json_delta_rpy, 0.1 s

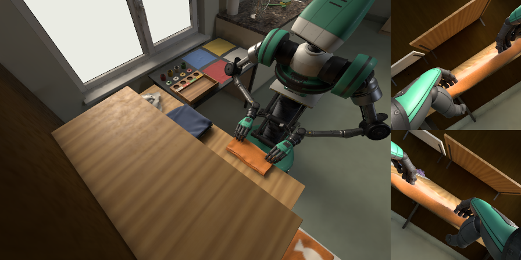R 431 -75 3, 63 18 -76, 76 9 65, 57, tips 15 10 124, 21 83 125, 4 83 126, -13 84 122, -28 86 109. L 435 111 1, 64 -17 -75, -75 9 -66, 58, tips 15 -11 124, 21 -83 125, 4 -83 126, -12 -84 122, -27 -85 109. Base. Camera 1031 156 949, -39 -43 -81, -68 73 -6

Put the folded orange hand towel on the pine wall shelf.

{"right": {"position": {"x": 1.4, "y": -0.4, "z": -1.2}, "rotation": {"roll": 0.0, "pitch": -3.3, "yaw": 0.1}}, "left": {"position": {"x": 1.5, "y": 0.1, "z": -1.8}, "rotation": {"roll": 0.2, "pitch": -3.9, "yaw": -0.2}}}
